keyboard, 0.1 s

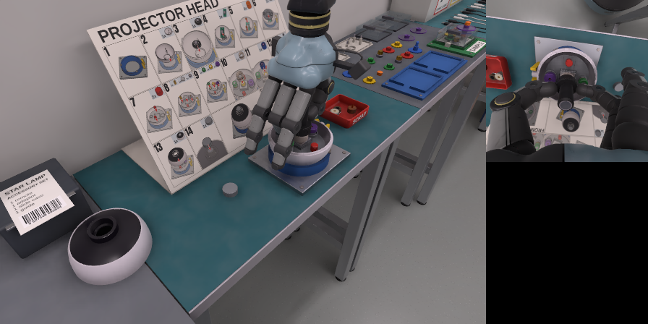R 92 357 505, 0 100 0, -67 1 -74, 31, tips 0 -29 158, 30 104 172, 0 26 160, -30 104 172. Camera 439, -3 66 75, 100 4 0

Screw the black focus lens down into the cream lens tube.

> r1 w1 e9 x15
